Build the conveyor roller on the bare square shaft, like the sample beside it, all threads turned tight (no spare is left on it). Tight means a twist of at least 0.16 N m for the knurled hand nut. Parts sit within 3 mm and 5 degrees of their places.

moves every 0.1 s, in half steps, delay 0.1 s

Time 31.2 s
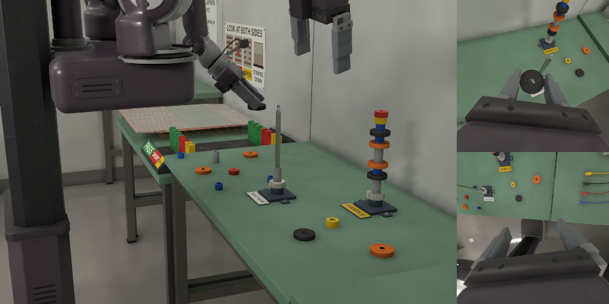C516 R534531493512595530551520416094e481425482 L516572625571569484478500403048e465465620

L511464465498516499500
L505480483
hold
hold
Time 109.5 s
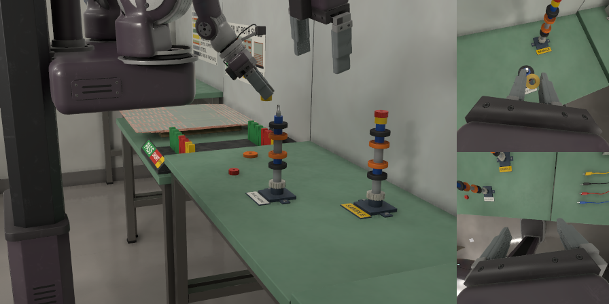C516 R534531493513595530551520417094e480425482 L522568617563577492488500401028e464459602

hold
L497498501
hold
L501500498
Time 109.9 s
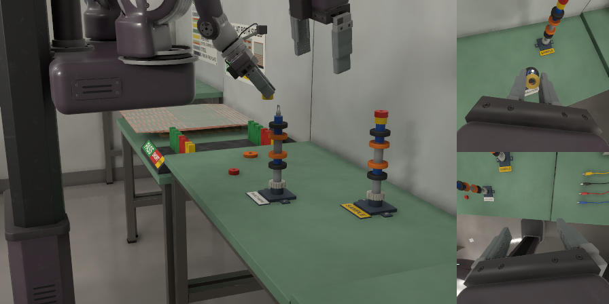C516 R534531493513595530551520417094e480425482 L522567618564577493489500401028e464459603

L515500496
L530502496
L533508495
L528514497
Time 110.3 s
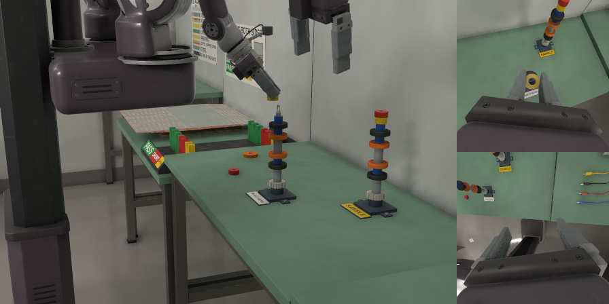C516 R534531493513595530551520417094e480425482 L527569617563577493488500401028e467461602

L513518499
L501522498
L498526499
L498530499
